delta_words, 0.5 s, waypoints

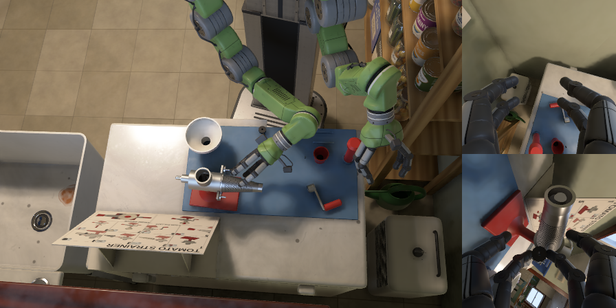R -101 1294 403, -79 38 -49, -6 -84 -54, 82, tips 18 -49 147, 18 49 147, -18 17 150, -18 -17 150. L 272 1085 332, 13 77 -63, -98 0 -20, 62, tips 19 39 146, 18 -39 146, -18 -39 146, -18 39 146. Base. Camera 1424, -9 94 34, 99 10 0

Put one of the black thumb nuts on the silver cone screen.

R left 8 away 2 tipaway 0 open 1t500500500i500500500m500487496r500513496 L right 0 close 1t500500500i500500500m500500500r500501500 B500500500
